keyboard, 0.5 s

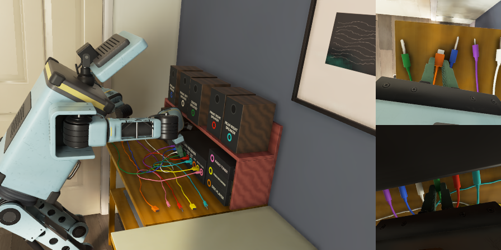R 30 717 1605, 33 93 15, 42 0 -91, 11. L -307 762 1831, -8 93 37, 97 0 23, 17. Base. Camera 1537, 3 33 94, 100 -9 0

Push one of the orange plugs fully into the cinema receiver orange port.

R> d4 r1 w3 l1 x11 L> x17
